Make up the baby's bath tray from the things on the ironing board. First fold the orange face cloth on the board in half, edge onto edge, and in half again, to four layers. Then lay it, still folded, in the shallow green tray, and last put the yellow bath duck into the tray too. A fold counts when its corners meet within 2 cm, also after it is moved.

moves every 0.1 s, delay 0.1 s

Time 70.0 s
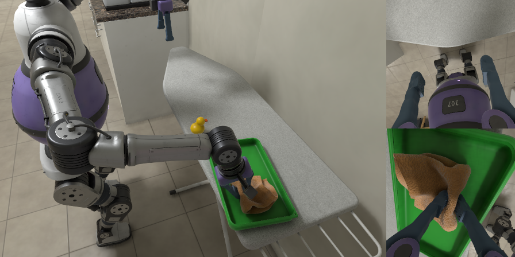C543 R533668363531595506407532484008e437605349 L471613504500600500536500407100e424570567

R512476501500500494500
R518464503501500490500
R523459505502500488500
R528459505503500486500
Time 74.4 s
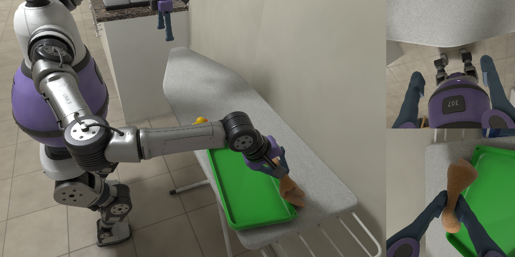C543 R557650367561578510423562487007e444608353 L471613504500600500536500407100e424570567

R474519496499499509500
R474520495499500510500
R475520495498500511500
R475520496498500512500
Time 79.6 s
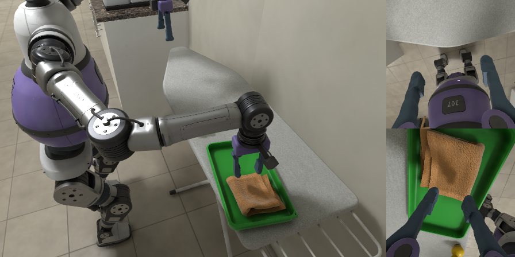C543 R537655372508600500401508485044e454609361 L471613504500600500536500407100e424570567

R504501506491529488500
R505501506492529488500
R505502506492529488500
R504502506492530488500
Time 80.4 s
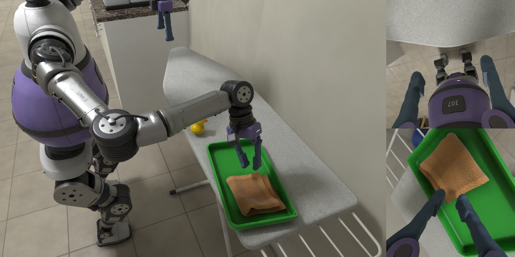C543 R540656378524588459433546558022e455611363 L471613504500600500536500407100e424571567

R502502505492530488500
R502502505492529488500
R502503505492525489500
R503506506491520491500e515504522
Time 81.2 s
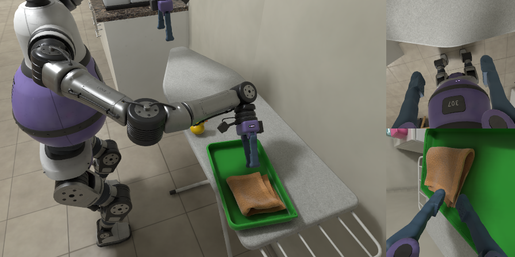C543 R543662383514563424489578562022e468616381 L471613504500600500536500407100e424570567

R502507502
hold
R499500499500500500500
hold
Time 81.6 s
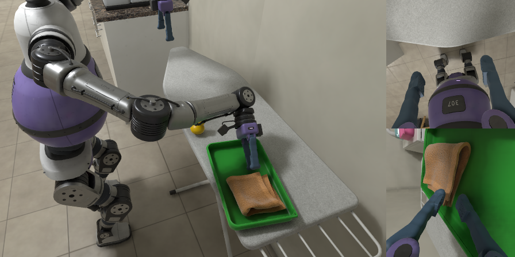C543 R544665383514558420490582557022e471616385 L471613504500600500536500407100e424571567

R500501499
R501502496
R501503493
R501503491499500501500e499494498
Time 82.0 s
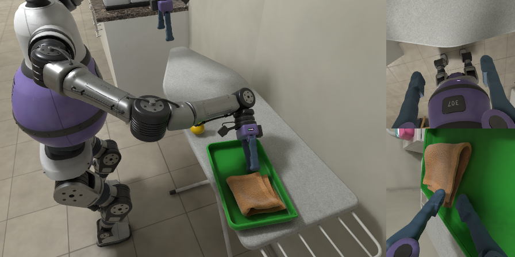C543 R544666382514557419490582557022e470617385 L471613504500600500536500407100e424571567

R501502490
R502500491500500500500
R501500492
R501500495
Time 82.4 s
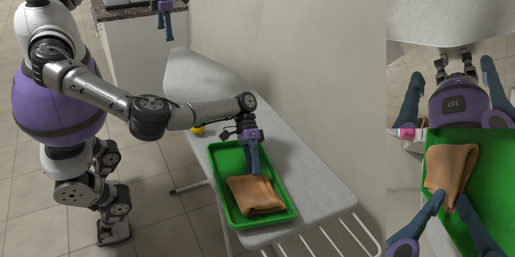C543 R545666378514557419490582556022e470615384 L471613504500600500536500407100e424570567

hold
hold
R500500501500500500478
hold
R500500500
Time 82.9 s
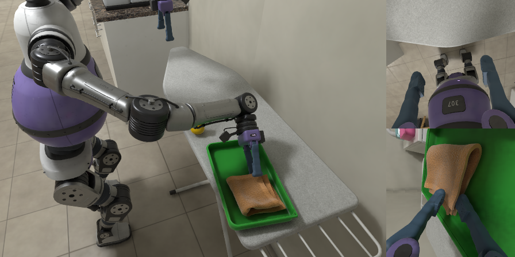C543 R545666377514557419490582556022e470615383 L471613504500600500536500407100e424570567

hold
hold
hold
hold
hold
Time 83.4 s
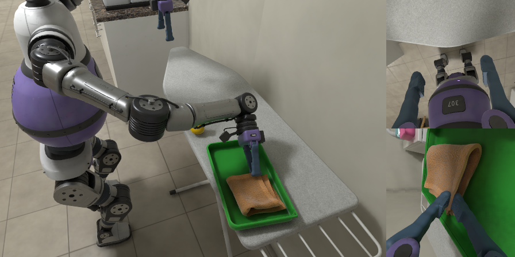C543 R545666377514557419490582556002e470615383 L471613504500600500536500407100e424570567

R501497500
R503494501
R505495501
R507498501
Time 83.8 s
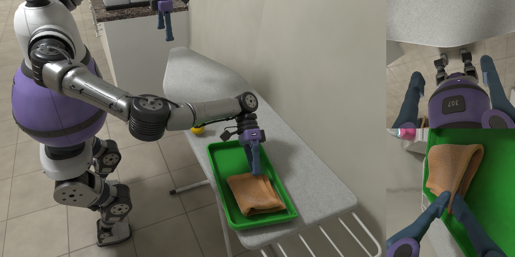C543 R546665377514557419490582556002e470614383 L471613504500600500536500407100e424570567

R508499501
R508499500
hold
hold
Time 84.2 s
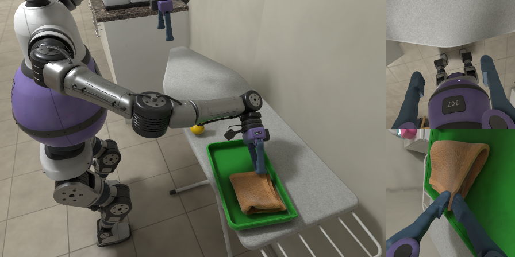C543 R549664378514557419490582556002e472615387 L471613504500600500536500407100e424570567

R500500500
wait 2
R502501500
R503502501501500499500
R504502502
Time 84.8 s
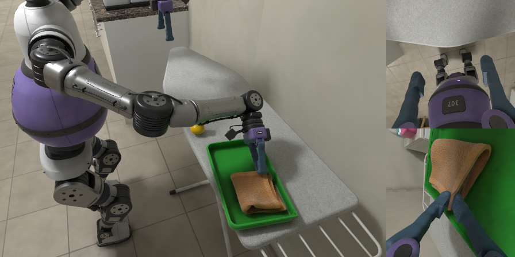C543 R549665378514557419490582556002e472615387 L471613504500600500536500407100e424570567

R504501502
hold
hold
hold
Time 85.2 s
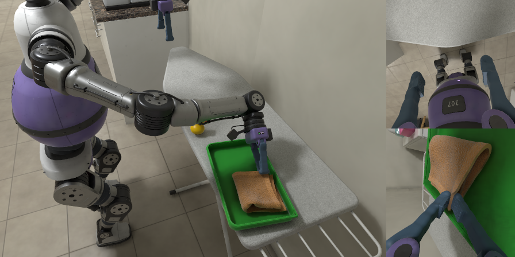C543 R551665378514558420490582557002e473615389 L471613504500600500536500407100e424570567

R500500500500500500528
hold
hold
hold
hold
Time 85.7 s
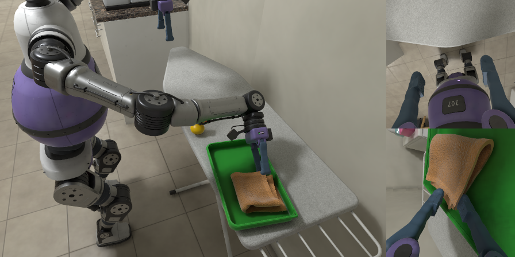C543 R551665378514558420490582557030e473615389 L471613504500600500536500407100e424570567

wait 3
R499499502
R498498507
R497496511
R496494512
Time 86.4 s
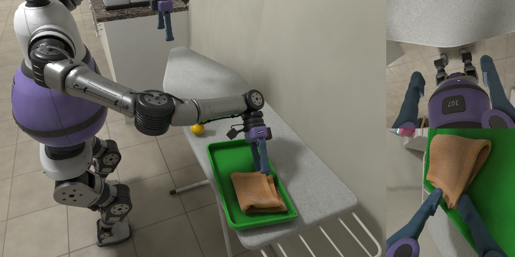C543 R550665381515558420490582557030e473615389 L471613504500600500536500407100e424570567

R495490514503500501500
R492483515508500502500
R488476520513500503500
R483470526517500503500
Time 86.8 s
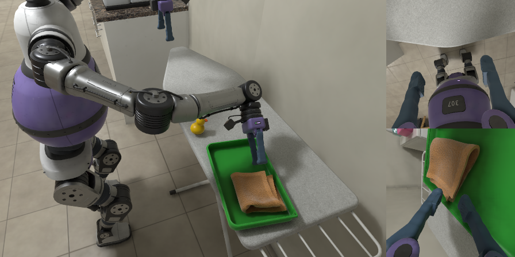C543 R548660386514562423489578561030e473613387 L472613504500600500536500407100e424570567

R475474533520500504500
R466485538522500504500
R461495540522500505500e489495481
R458501541521500505500e489493482
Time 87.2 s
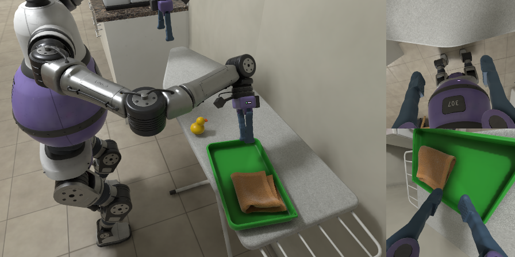C543 R537649400511583445485556581030e469608380 L471613504500600500536500407100e424570567

R457502542521500505500
R457502542521500505500
R459502540521500505500
R462502537519500504500
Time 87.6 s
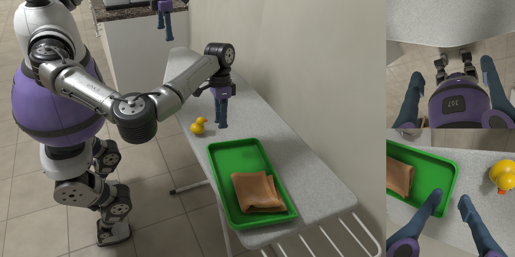C543 R518650418506596473481528594030e464607372 L471613504500600500536500407100e424570567

R468502531516500504500
R476501524513500504500
R485501516508500503500
R493501507
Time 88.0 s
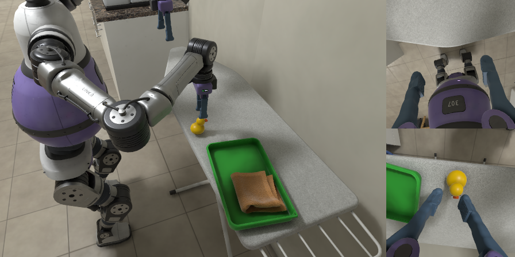C543 R503650433501600498480502598030e460609368 L471613504500600500536500407100e424570567

hold
R500501500501501500500
hold
hold
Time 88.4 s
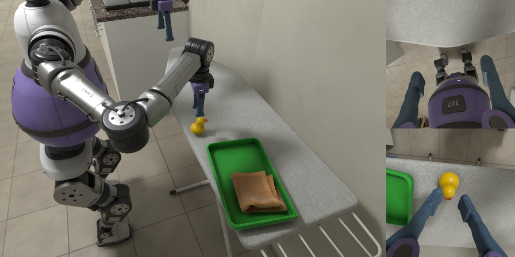C543 R503650434500600500481500598030e460609367 L471613504500600500536500407100e424570567

R511498490500493500484
R523497479500485500500
R533496469500480500500
R539495464500475500500
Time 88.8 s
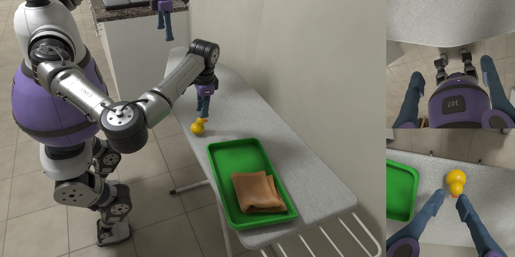C543 R507649429500600500470500595015e459608367 L471613504500600500536500407100e424570567

R542494460500472500500
R544494458500472499500
R543496456500471499500
R540498454499470499500
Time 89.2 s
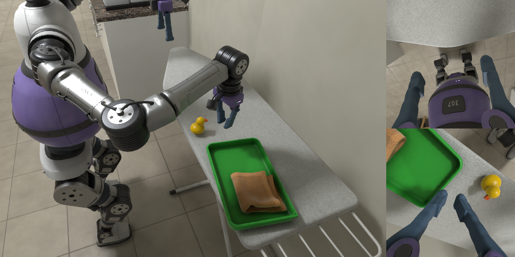C543 R526647412499600501435499576014e461607368 L471613504500600500536500407100e424570567

R534501450498469498500
R527505445498469496500
R522507442498469495500
R520508442498470495500
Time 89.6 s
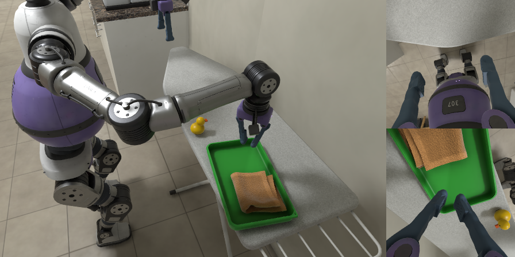C543 R541648390501600500408501539014e463606371 L472613504500600500536500407100e424570567

R518508446498471495500
R517508451498474496500
R514506460498480497500
R510504472498485497500
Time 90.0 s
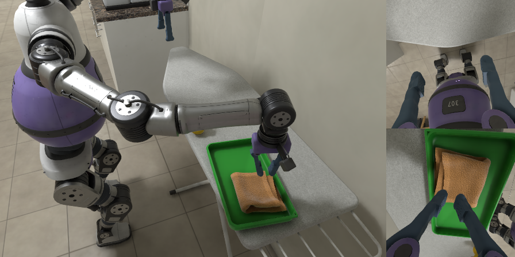C543 R549651366507600501400508497014e465605374 L471613504500600500536500407100e424570568

R505502486498491498500
R502500496
hold
R501500500
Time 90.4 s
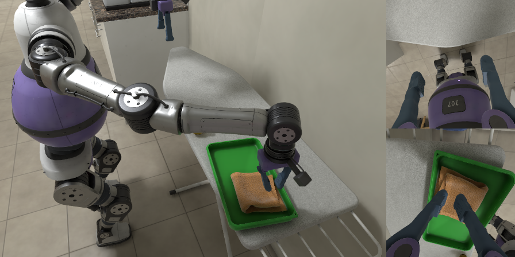C543 R551652358510600500402510482014e468603378 L471613504500600500536500407100e424570567

hold
hold
R491502502501500499530
R481505504501500497500
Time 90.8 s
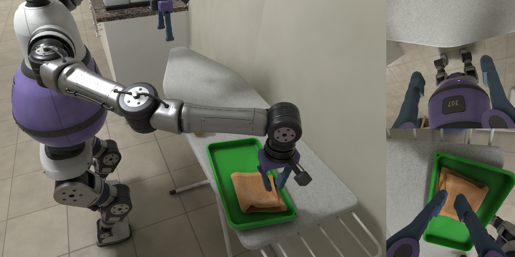C543 R551652359510599500402510482014e468603378 L472613504500600500536500407100e424570567

R472507504502501497500
R468507507502501497500
R469512508502500497500
R473519507502500497500
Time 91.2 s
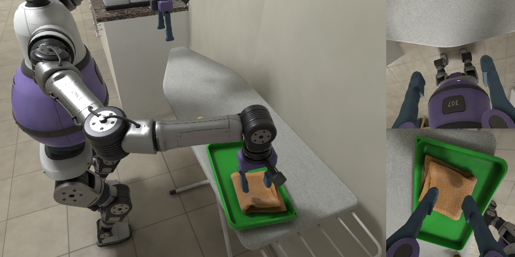C543 R539655361515599501403515483044e453607360 L471613504500600500536500407100e424570567

R483526504502500498500
R494531502
R499526501
R500517501
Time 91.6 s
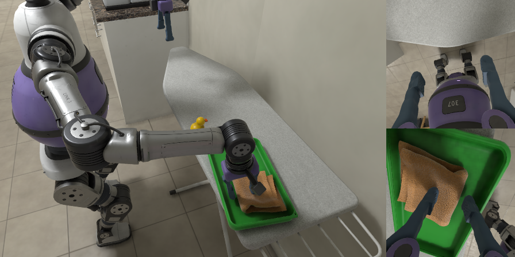C543 R533667362518598503403518483044e444607353 L471613504500600500536500407100e424570567

R500509500
hold
hold
hold
hold
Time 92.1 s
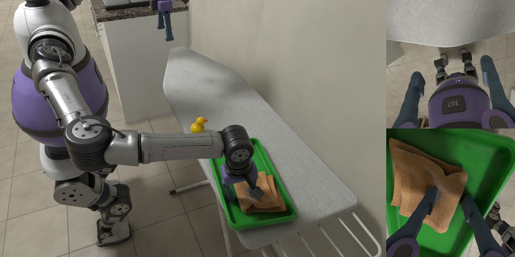C543 R533670362518598503403518483044e444608353 L471613504500600500536500407100e424570567

R500502500500500501460
R506502501500500501460
R515502502500500501460
R513502502500500501490
R505502501500500501494
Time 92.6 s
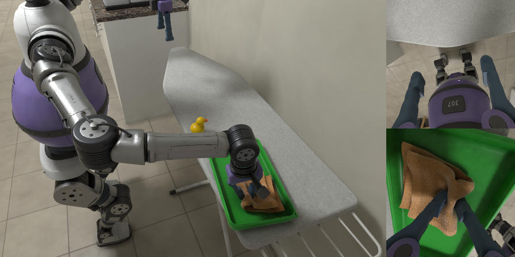C543 R537670363518598504403518484010e447609355 L471613504500600500536500407100e424570567

R501503500500500500495
R501503500499500500495
R501503500499500501495
hold
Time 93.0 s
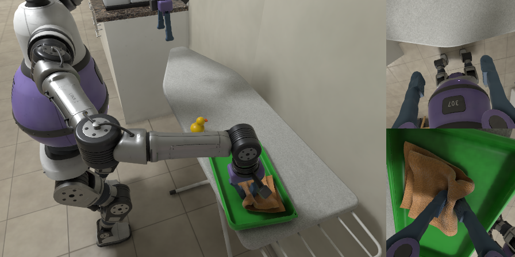C543 R537669363518598503403518484010e448609356 L471613504500600500536500407100e424570567

hold
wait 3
R505488501501499495500
R510473502502499490500
R513459503503500487500
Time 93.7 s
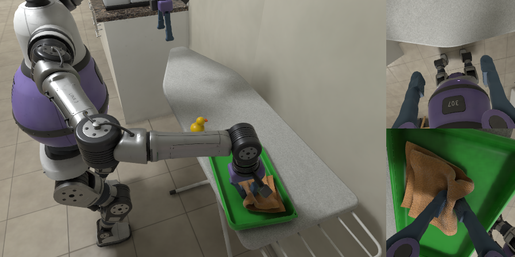C543 R538668363520598503404521483009e447609356 L471613504500600500536500407100e424570567

R516449505503500485500
R519445510502499485500
R521449518502499487500
R519463536502497491500
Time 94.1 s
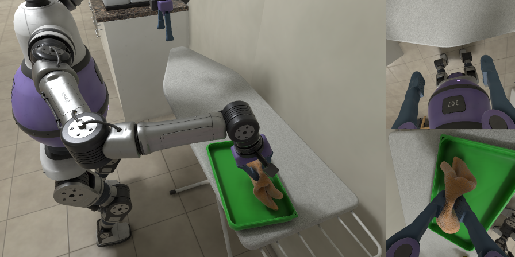C543 R545647366540591507410540484009e444605353 L471613504500600500536500407100e424570567

R514478552501495494500
R512487559501495496500
R511491560501495496500
R510493561501494496500
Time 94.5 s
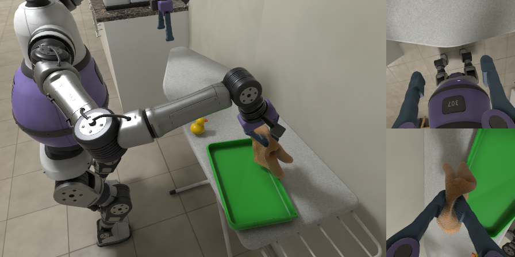C543 R552635386548587512415549480009e451606358 L471613504500600500536500407100e424570567

R508495561501495497500
R505497561501497498500e519501520
R503500561501499498500
R501502562501499497500
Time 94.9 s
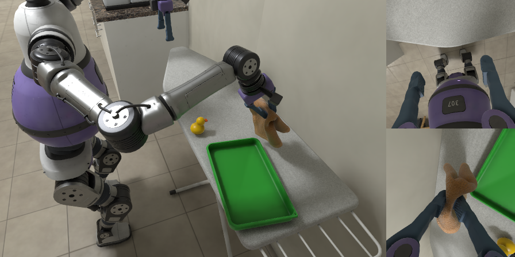C543 R555633413550585516419553475009e460607367 L471613504500600500536500407100e424570567

R500503561
R500503561500500498500
R501503561501500497500
R501503562501499497500
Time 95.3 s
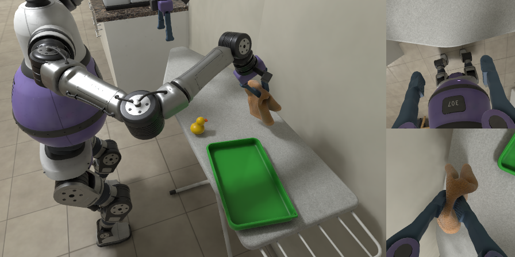C543 R555634441553584516420555475009e469609380 L471613504500600500536500407100e424570567

R500503561
R500504561501500497500
R499506560
R496510554501500497500
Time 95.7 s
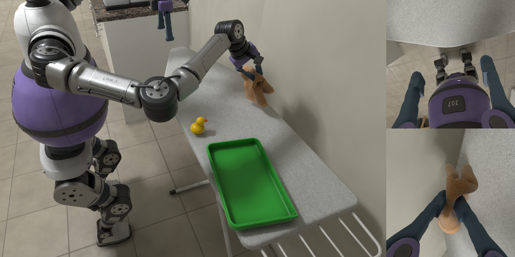C543 R556635468555582517422558476009e477610398 L471613504500600500536500407100e424570567

R495513547501500496500
R495514536501499497500
R495511526501499498500
R497506513
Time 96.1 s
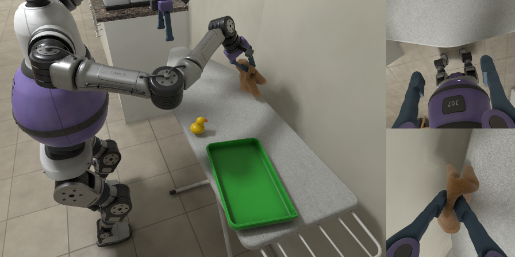C543 R554640489558580518424561476009e480612413 L471613504500600500536500407100e424570567

R499501504500500499500
hold
hold
hold
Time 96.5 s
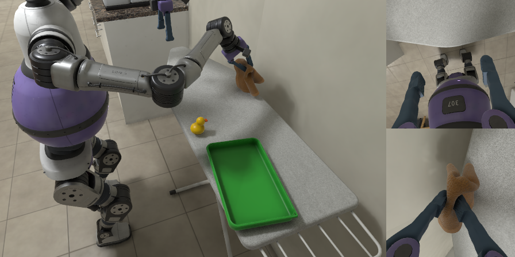C543 R553642493559579519425561477009e480613415 L471613504500600500536500407100e424570567

hold
hold
hold
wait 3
R492510497
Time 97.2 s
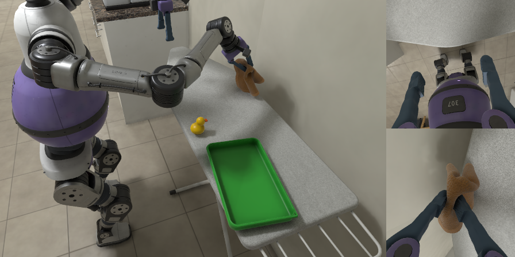C543 R553642493558579519425561477009e480612415 L471613504500600500536500407100e424571567

R484520494499500500500
R478523492499500502500
R475521492499500505500
R473521492498500508500
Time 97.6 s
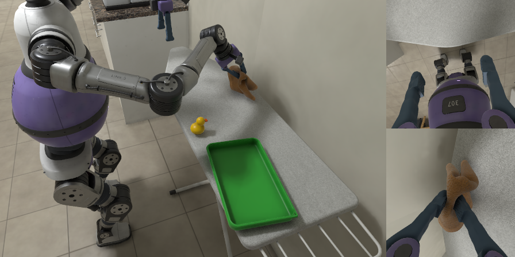C543 R545650490557580518423559476009e479616410 L472613504500600500536500407100e424571567

R474521492497500509500
R475523493496500510500
R477525493496500511500
R480525494496500512500
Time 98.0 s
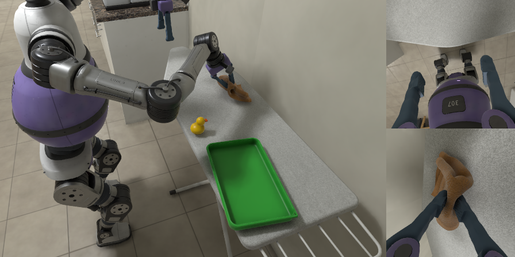C543 R534659487545588514416547474009e478619406 L471613504500600500536500407100e424571567

R485522495497500512500
R491512498498500507500
R497504499
R500500500500500501500
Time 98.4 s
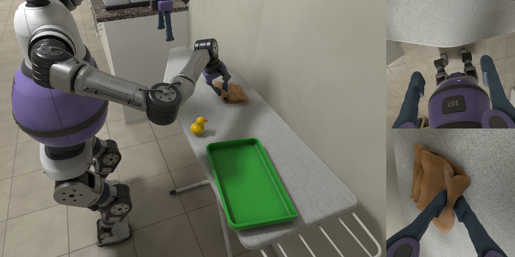C543 R528667485534593510411535472009e477622406 L472613504500600500536500407100e424571567

R500500500
R500500500500500501500
hold
R499500500499500501500
R494501499499500503500
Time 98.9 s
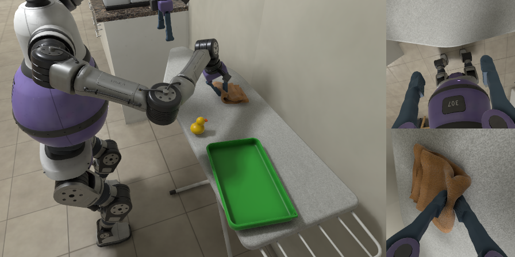C543 R528667485533594510410535472009e477622406 L471613504500600500536500407100e424570567

R489503497498500505500
R487504496498500505500
R488504496498500505500
R493503498
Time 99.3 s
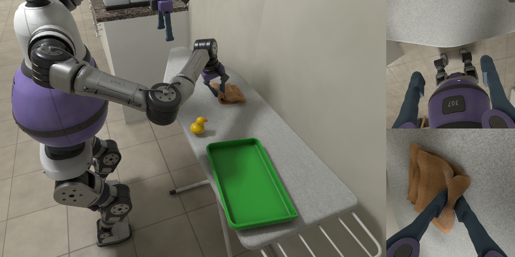C543 R524668484528596508409530472009e477622406 L471613504500600500536500407100e424570567

R498501499
hold
hold
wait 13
R497498499500500501535
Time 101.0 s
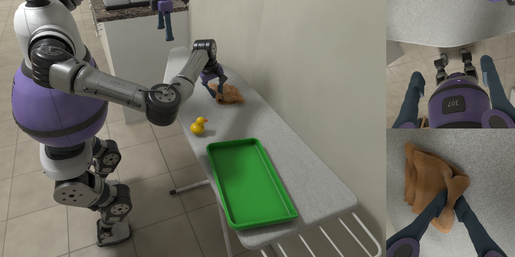C543 R523669483526596507408527471009e477622406 L471613504500600500536500407100e424570567

R495495499
R495493499500500502500
R496492499500500503500
R497488499499500503500
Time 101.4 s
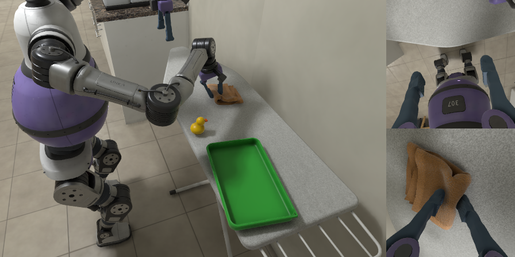C543 R521667483525597508408526471034e477621405 L471613504500600500536500407100e424571567

R498484500499500503500
R503477503498500506500
R511473505497500508500
R523483511497500510500
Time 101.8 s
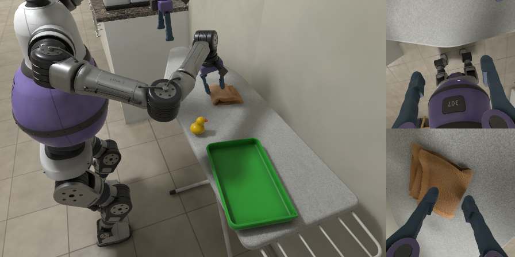C543 R521660483519598506406519471044e478618408 L471613504500600500536500407100e424571567

R531497515497500510500
R530504514497500509500
R525504511498500507500
R515502506499500503500
